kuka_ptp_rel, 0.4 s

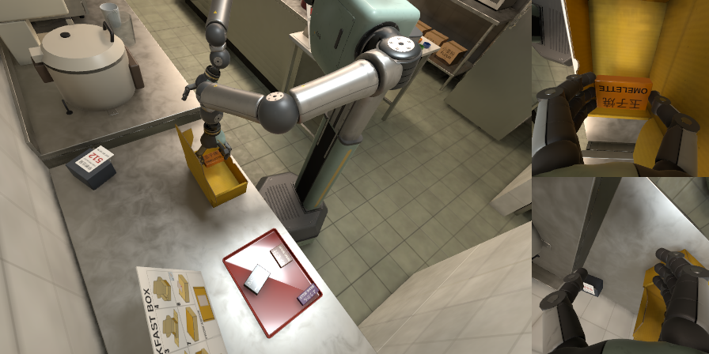R joints 85 41 -113 111 -55 -35 8, 544 -183 987, 42 1 -91, -75 57 -34, 100, tips 0 -59 145, 23 58 147, 0 58 147, -23 58 147. L joints 78 14 -107 78 -69 -7 -10, 527 58 925, -1 1 -100, 96 27 -1, 75, tips 0 50 145, 23 -43 146, 0 -42 146, -23 -42 147. Torso joints 909. Base. Camera 660 730 1780, -29 -50 -81, -94 31 15

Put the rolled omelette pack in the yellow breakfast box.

R: PTP_REL {A1 0.00, A2 -0.06, A3 0.01, A4 -0.05, A5 -0.02, A6 0.02, A7 0.02}
L: PTP_REL {A1 -5.03, A2 -8.84, A3 -2.34, A4 -14.66, A5 4.16, A6 0.73, A7 -4.28}
L: GRIP(60.3)
